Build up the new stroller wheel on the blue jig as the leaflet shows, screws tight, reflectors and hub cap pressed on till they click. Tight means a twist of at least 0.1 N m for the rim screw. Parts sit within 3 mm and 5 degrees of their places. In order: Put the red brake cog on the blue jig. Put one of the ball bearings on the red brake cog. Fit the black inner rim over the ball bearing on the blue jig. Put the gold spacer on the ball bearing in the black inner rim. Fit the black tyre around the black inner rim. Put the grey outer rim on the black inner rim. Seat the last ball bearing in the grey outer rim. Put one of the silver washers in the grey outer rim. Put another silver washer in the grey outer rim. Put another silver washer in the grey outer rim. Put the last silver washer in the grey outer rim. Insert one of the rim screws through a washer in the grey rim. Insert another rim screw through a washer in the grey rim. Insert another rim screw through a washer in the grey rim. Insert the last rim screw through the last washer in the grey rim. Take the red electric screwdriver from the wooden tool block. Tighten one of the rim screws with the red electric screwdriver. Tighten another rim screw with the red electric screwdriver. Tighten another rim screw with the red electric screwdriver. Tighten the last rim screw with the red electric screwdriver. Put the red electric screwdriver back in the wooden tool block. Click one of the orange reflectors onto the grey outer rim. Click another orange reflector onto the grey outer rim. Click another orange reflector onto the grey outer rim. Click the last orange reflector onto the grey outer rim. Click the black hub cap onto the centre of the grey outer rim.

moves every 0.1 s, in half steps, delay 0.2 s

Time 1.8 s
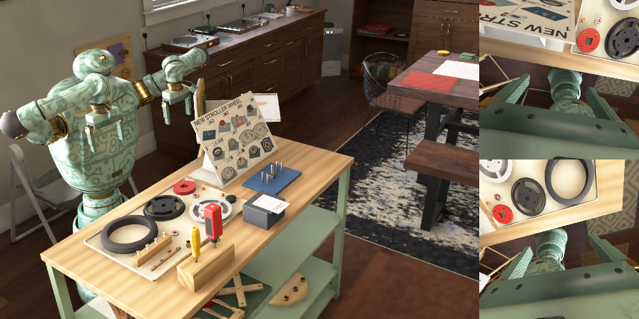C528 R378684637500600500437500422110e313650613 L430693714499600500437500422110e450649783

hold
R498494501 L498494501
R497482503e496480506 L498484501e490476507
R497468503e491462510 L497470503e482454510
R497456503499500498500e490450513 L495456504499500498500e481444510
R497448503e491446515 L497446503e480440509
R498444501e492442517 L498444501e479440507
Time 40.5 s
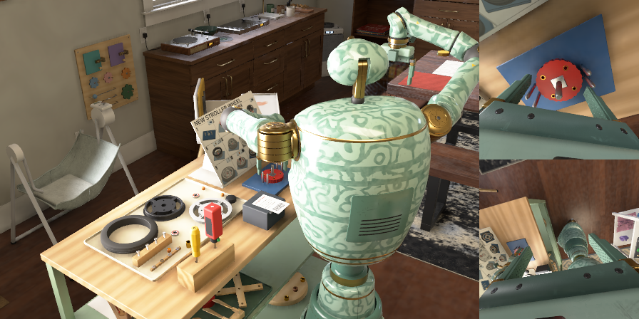C528 R636648681500600500580500440110e690615638 L527743692499600500596501529103e487658638

L438442466500500500476
L416474455
L405498449498500501483
L404508447e429494441
L403508450497502499485
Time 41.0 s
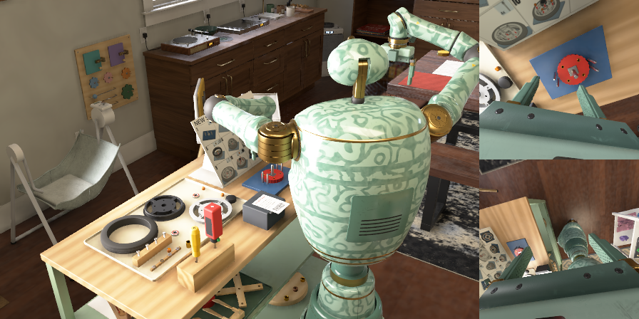C528 R636648681500600500580500440110e690615638 L510728683499600501596500528057e470649627

L399506452
L397506457
L396506464
L396506470
L394506475
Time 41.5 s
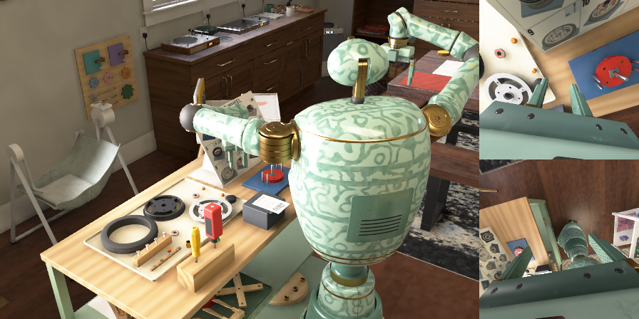C528 R636648681500600500580500440110e690615638 L486729672500600500596500527042e454650609

L393510478
L395516477
L404530480
L427556486
L453570492e505524507
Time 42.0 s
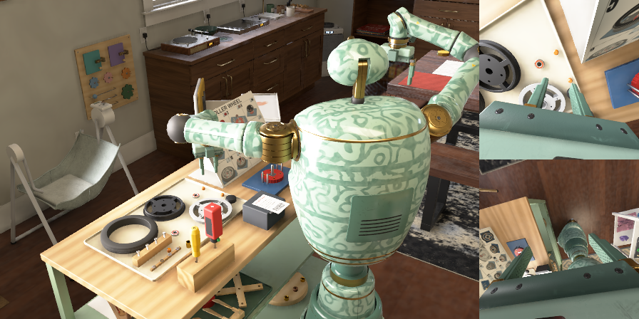C528 R636648681500600500580500440110e690615638 L458733665500600500596500527042e448654597

L477568497501502502500
L493554499
L502528499
hold
hold
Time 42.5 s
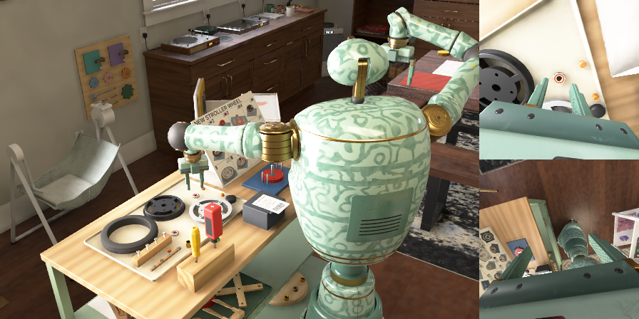C528 R636648681500600500580500440110e690615638 L449749664500600500596500527042e450660599

hold
hold
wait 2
L500514500
L499530498
L499532498
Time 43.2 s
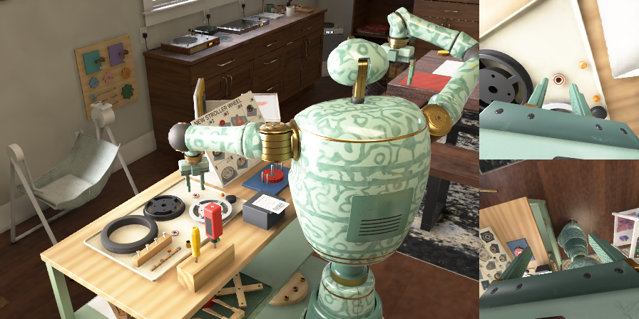C528 R636648681500600500580500440110e690615638 L449750664500600500596500527042e450660600

L500526500
L500516500
hold
hold
L500498500
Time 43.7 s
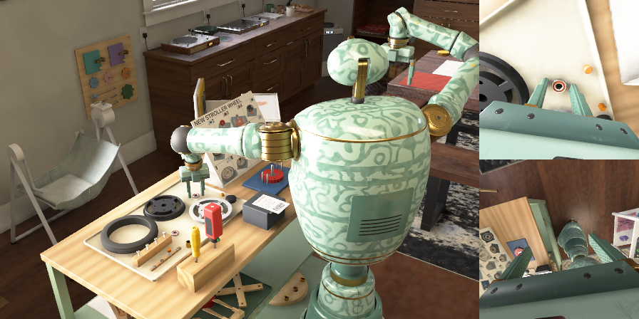C528 R636648681500600500580500440110e690615638 L449756664500600500596500527042e451663601

L500498500500500500460
L500498500500500500460
L502498499500500500473
hold
hold
hold
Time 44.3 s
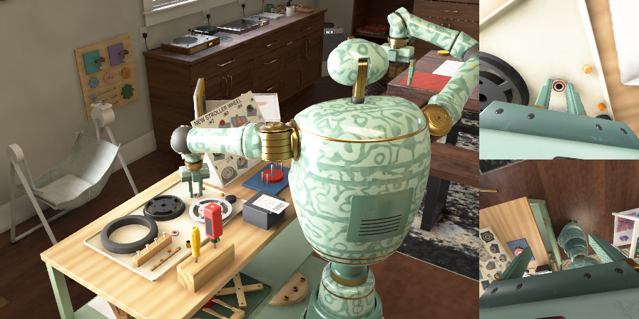C528 R636648681500600500580500440110e690615638 L449756664500600500596500527027e451663601

L500470500
L500438500
L502412499
L511402500
L537412506
L564434512e503466512
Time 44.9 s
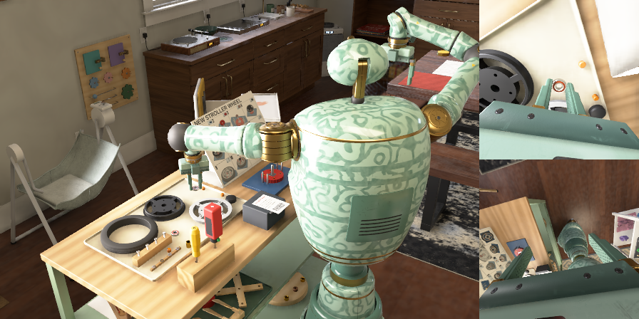C528 R636648681500600500580500440110e690615638 L450742664499600501596500527027e448656596

L588464517
L602490520
L606506520
L604508521
L606508525
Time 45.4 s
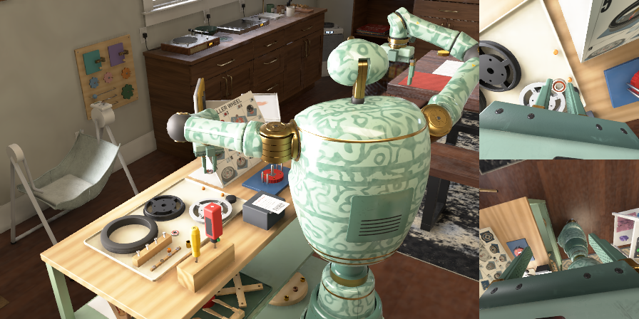C528 R637648681500600500580500440110e690615638 L470730668499600500596501527027e451651604

L603508528
L602508535e552498567
L597506539
L595506545
L594506547
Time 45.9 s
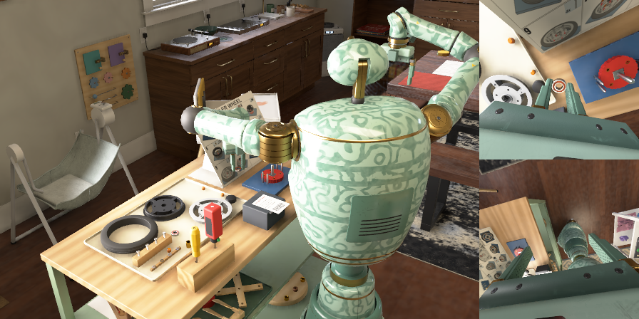C528 R636648681500600500580500440110e690615638 L497733676499600499596501527027e463651621

L595506549
L591506546
L575504538
L556502529
L529500516
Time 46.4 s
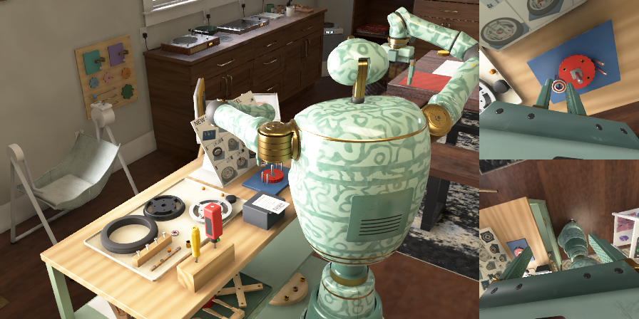C528 R637648681500600500580500440110e690615638 L522735689500600499596501527027e483655636

L509500505
hold
hold
hold
hold
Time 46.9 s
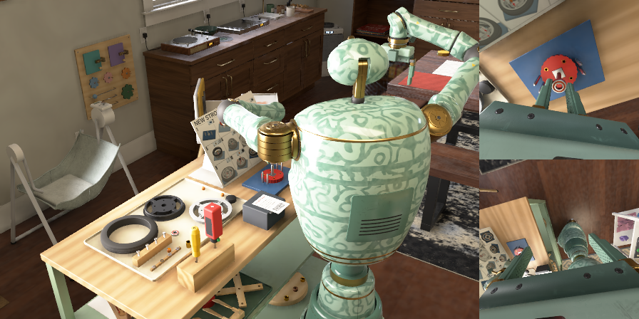C528 R636648681500600500580500440110e690615638 L528735692500600500596500527027e486656637

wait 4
L499500498
L497504499
L498508501
L500510500
L502510499
L500510500
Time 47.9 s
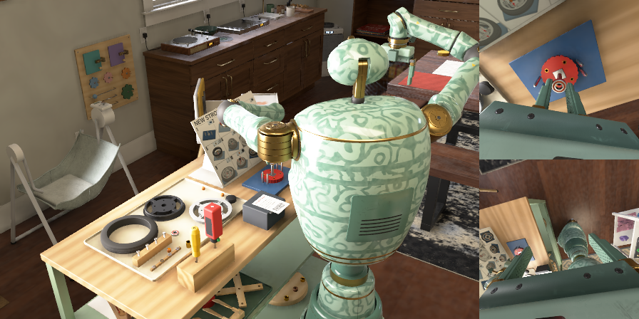C528 R636648681500600500580500440110e690615638 L527737692500600499596500527027e487657637

L500510500
L499510498502500499500
L499510498
L500510500
L500510500
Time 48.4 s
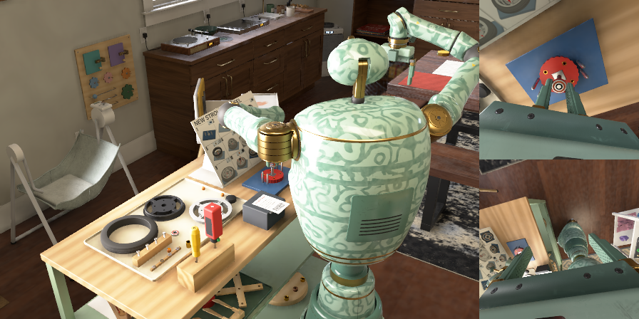C528 R636648681500600500580500440110e690615638 L527740692500600500596500527027e487659637

L500510500
L499510498
L499510498
L500510500
L500510500
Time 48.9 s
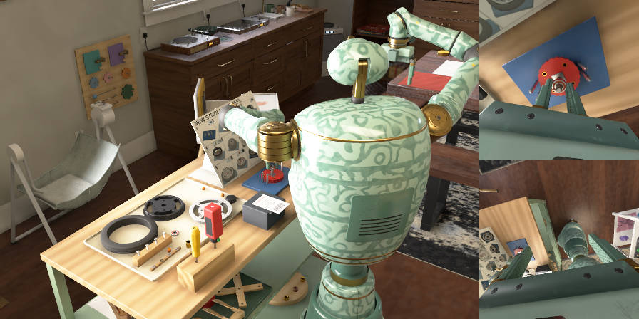C528 R636648681500600500580500440110e690615638 L527743692500600500596500527027e487661637

L500510500
L500510500
L500510500
L499510498
L499510498
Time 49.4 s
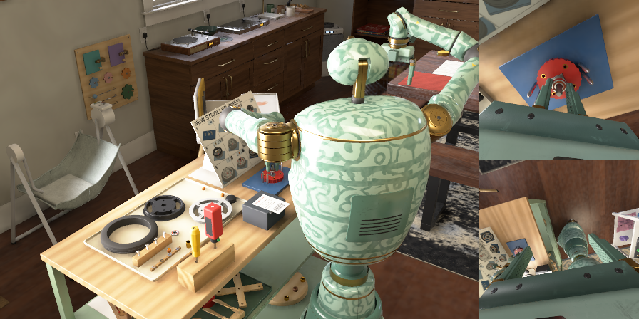C528 R636648681500600500580500440110e690615638 L527746692500600500596500527027e488663637

L500510500
L500510500
L500510500
L499510498
hold
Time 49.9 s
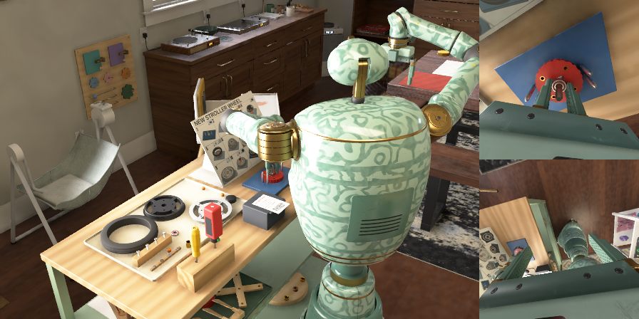C528 R636648681500600500580500440110e690615638 L527749692500600500596500527027e489665637

hold
hold
L500500500
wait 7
L500500500500500500510
L500500500500500500508
hold
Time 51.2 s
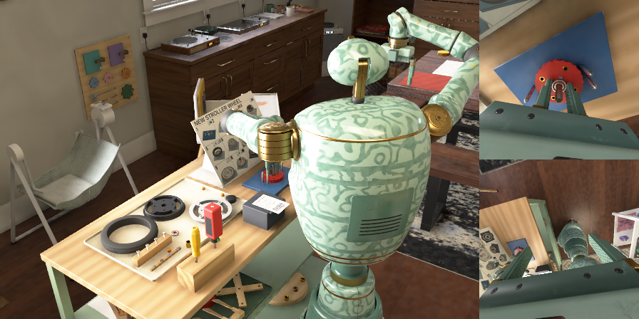C528 R636648681500600500580500440110e690615638 L527749692500600500596500527037e489665637

hold
L499492498
L499466498
L497438499
L491416493
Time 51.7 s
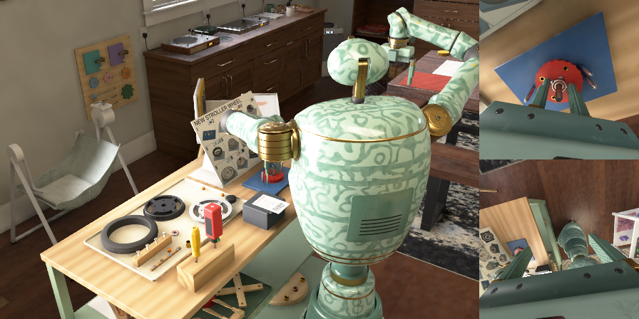C528 R636648681500600500580500440110e690615638 L527745692500600500596500527035e488663637

L475414487500500500508
L443444474
L414476461498498501510
L399496452
L397500452498500501507
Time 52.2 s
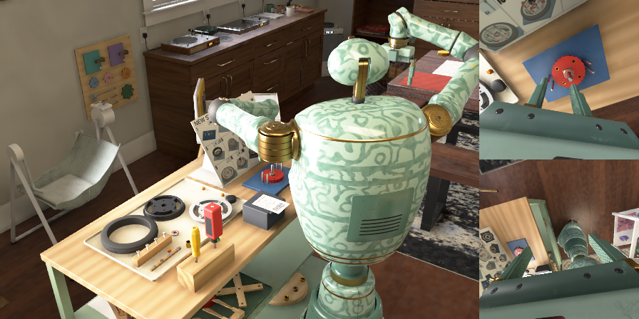C528 R637648681500600500580500440110e690615638 L516730687500600501596500527049e475652631

L398502454
L400502453499498498506
L397502452e444496435
L400502453498500501507
L400502453
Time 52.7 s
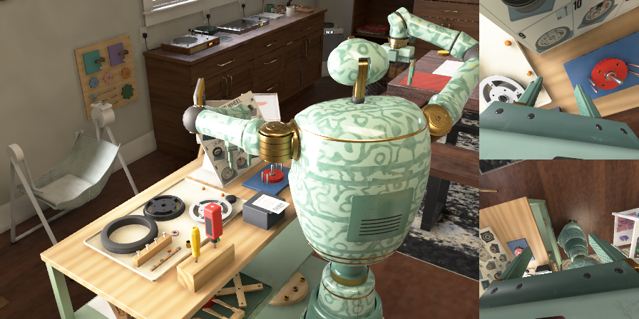C528 R636648681500600500580500440110e690615638 L489731674501600501596499528062e457652613

L402502453498500501507
L400502453
L400502453500498500506
L400502453
L402500454498498501507
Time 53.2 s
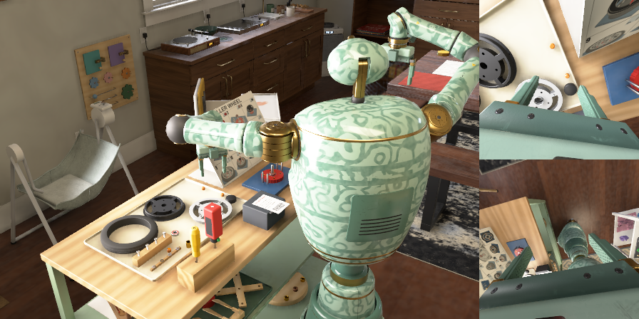C528 R636648681500600500580500440110e690615638 L462731662500600500596499528082e447652594

L400500453
L402502454500500500507
L401504455
L403510456501498502504
L414530461
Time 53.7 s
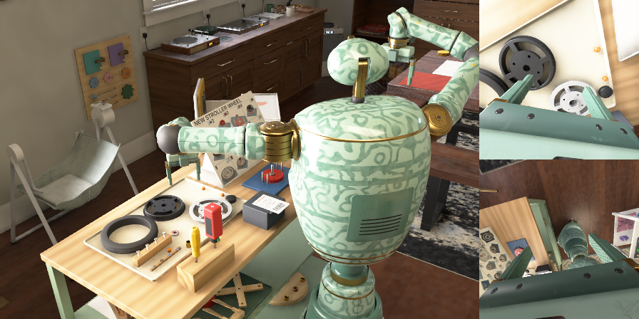C528 R636648681500600500580500440110e690615638 L433732648501600500596499529101e443654581

L430548469
L457558481
L483552492e503514518
L497532499e503506516
hold
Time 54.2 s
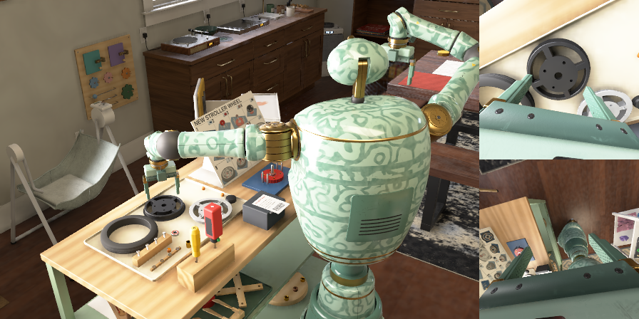C528 R636648681500600500580500440110e690615638 L420745642500600500596500529100e444657581

hold
hold
hold
hold
hold
L500520500
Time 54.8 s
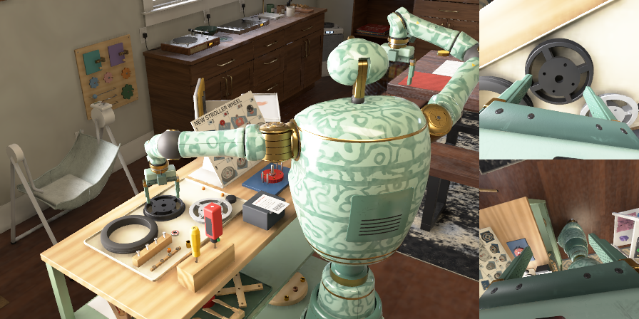C528 R636648681500600500580500440110e690615638 L420745643500600500596500529100e444657582

L500540500500502500500
L500546500
L499538498
L499522498
hold
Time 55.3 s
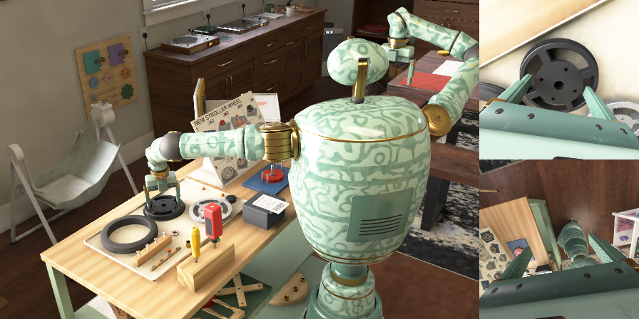C528 R636648681500600500580500440110e690615638 L420755643500600500596500529100e445661586

hold
L502498499500500500460
L500500500500500500460
L500500500500500500460
L500500500500500500490
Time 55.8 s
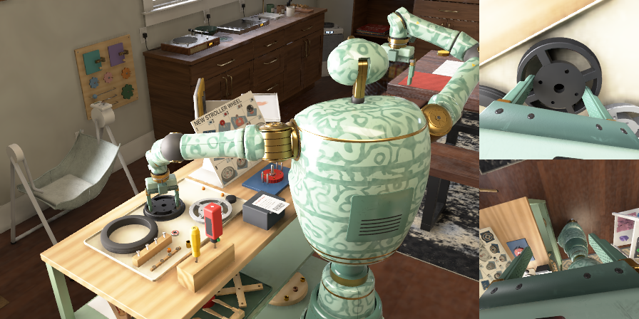C528 R636648681500600500580500440110e690615638 L420755643500600500596500529091e445662586

L502500499500500500490
L502500499500500500490
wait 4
L500470500
L500436500
L500408500
L506398500
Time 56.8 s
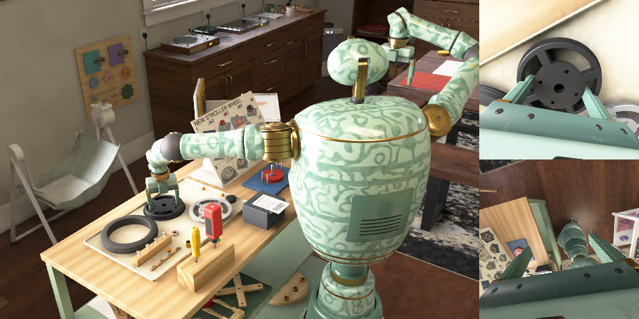C528 R636648681500600500580500440110e690615638 L420749643500600500596500529091e444659583

L523398503
L544410507
L569428514
L588448519e499482498
L599460523e501484513
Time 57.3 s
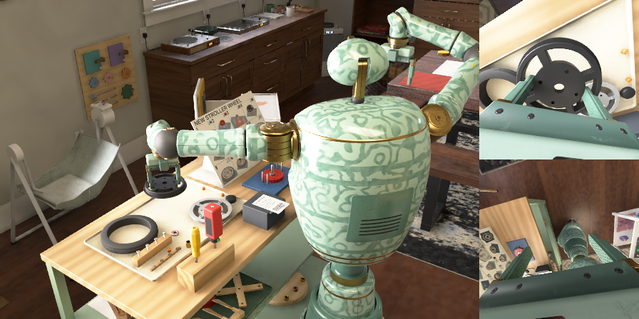C528 R636648681500600500580500440110e690615638 L429725645499600501596500528091e443652575

L603466522e502486521
L604468521
L603466522
L603466522
L603470524
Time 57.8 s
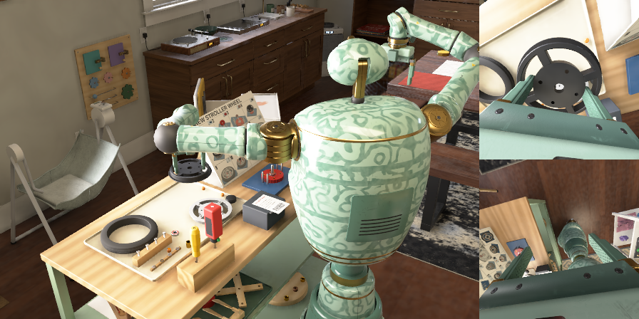C528 R636648681500600500580500440110e690615638 L453716650499600500596501529091e443648580

L604478530
L602488535
L598504541
L592520548e538494584
L585532553e545498585
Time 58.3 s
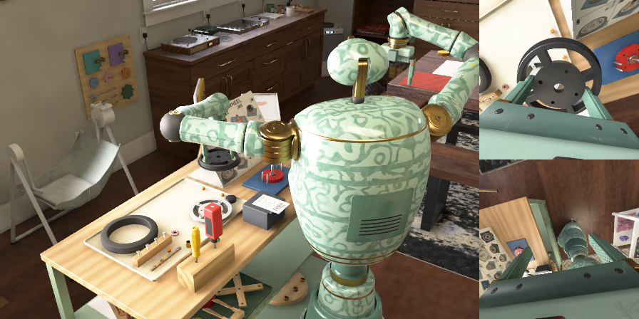C528 R636648681500600500580500440110e690615638 L480711658500600500596501529091e448645597

L582538556
L579542558
L579542558
L579542558
L579542558
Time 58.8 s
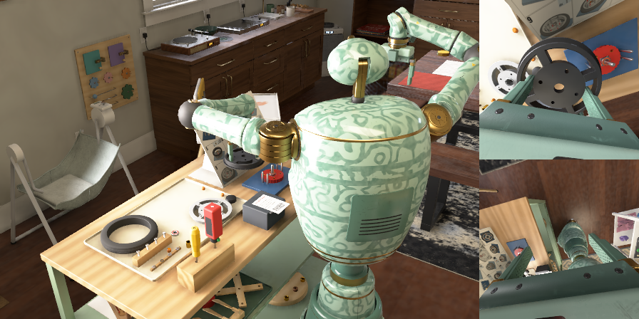C528 R636648681500600500580500440110e690615638 L502721673500600499596500529091e462648619

L579542558503500501500
L578540556
L563534547
L545524533
L525514518
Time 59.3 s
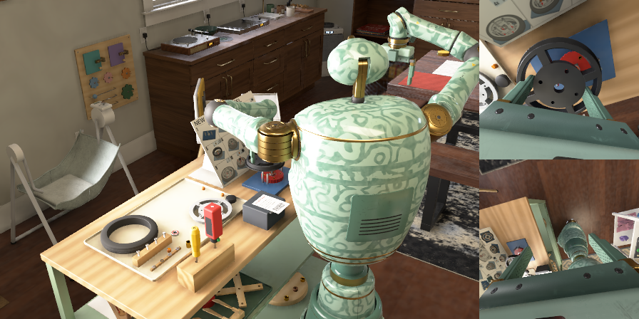C528 R637648681500600500580500440110e690615638 L523732688500600499596501529091e482656635

hold
hold
hold
hold
hold
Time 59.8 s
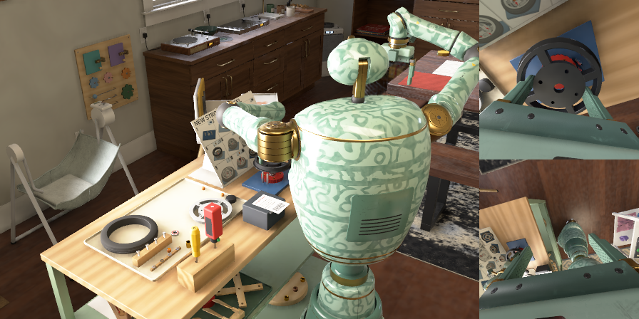C528 R636648681500600500580500440110e690615638 L527735692500600500596500529091e486658637

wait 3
L500498500
hold
L500502500
L500508500
L500510500
L500508500
L499508498502500499500
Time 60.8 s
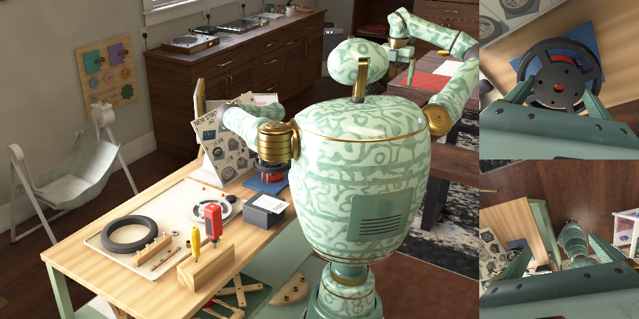C528 R636648681500600500580500440110e690615638 L527737692500600500596500529091e486659637

L499510498
L499510498
L500508500
L500508500
L502510499
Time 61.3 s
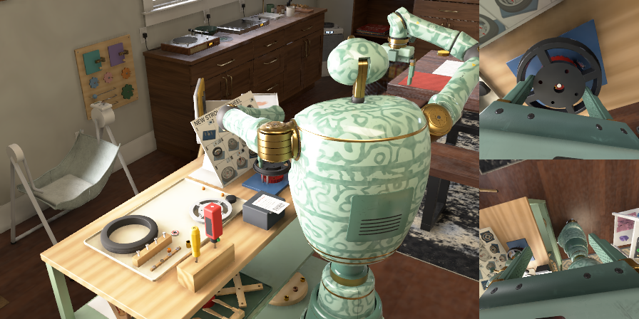C528 R636648681500600500580500440110e690615638 L527739692500600500596500529091e486661637

L501510497
L499508498
L500508500
L500510500
L499510498
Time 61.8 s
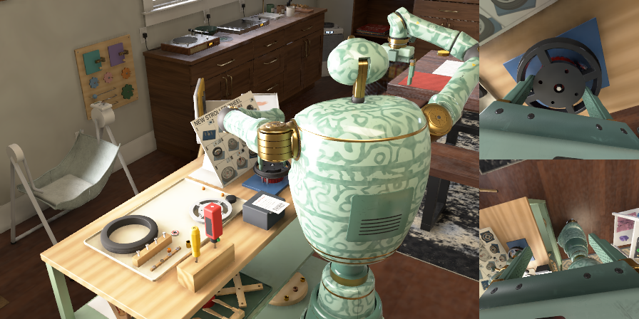C528 R636648681500600500580500440110e690615638 L527742692500600500596500529091e487662637

L499510498
L500508500
L500508500
L500508500
L499510498
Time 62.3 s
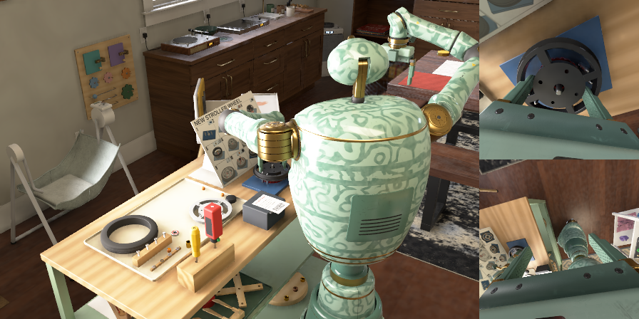C528 R636648681500600500580500440110e690615638 L527745692500600500596500529091e488664637

L499510498
L499510498
L500508500
L500508500
hold
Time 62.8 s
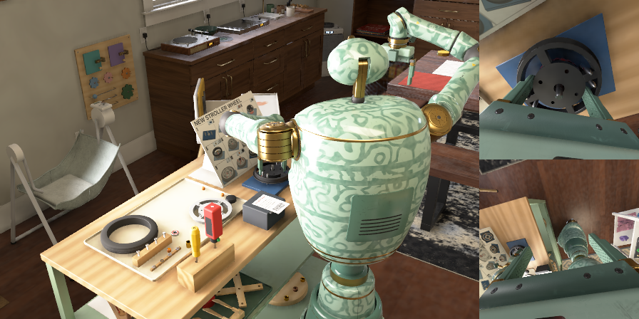C528 R636648681500600500580500440110e690615638 L527748692500600500596500529091e488666637

hold
hold
L500498500500500500500
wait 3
L500500500500500500510
L500500500500500500508
hold
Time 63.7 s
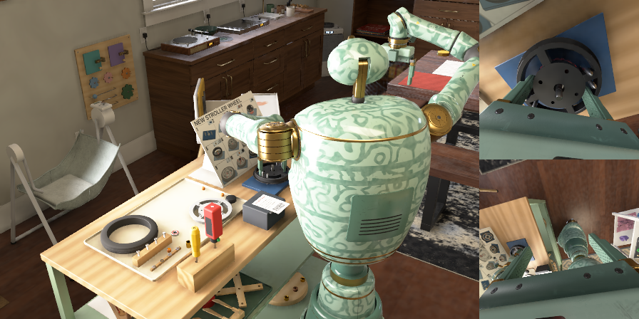C528 R636648681500600500580500440110e690615638 L527748692500600500596500529101e489666637

hold
L499490498
L501468497
L501442497
L499422498
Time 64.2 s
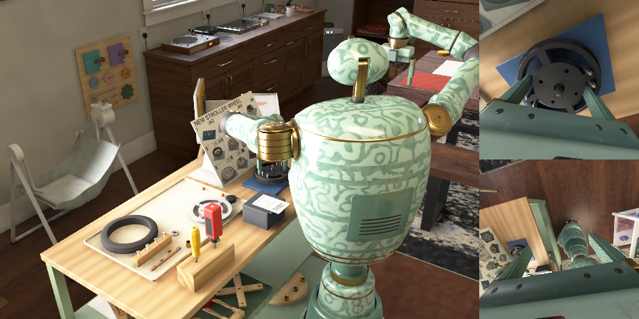C528 R636648681500600500580500440110e690615638 L527746692500600500596500529099e488665637

L500416500
L502428499
L499450498500500500500
L499476498
hold
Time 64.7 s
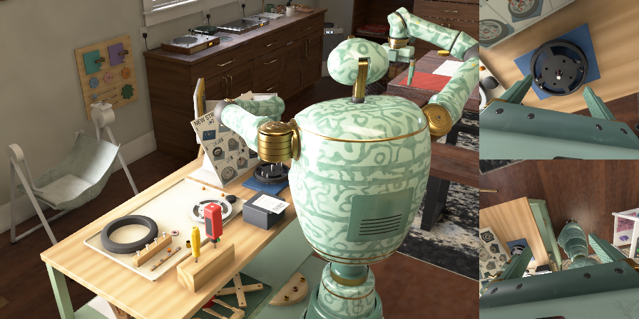C528 R637648681500600500580500440110e690615638 L527727692500600500596500529099e484654636

hold
hold
B502497506
B506492520
R501500502 B510485536
B514480549
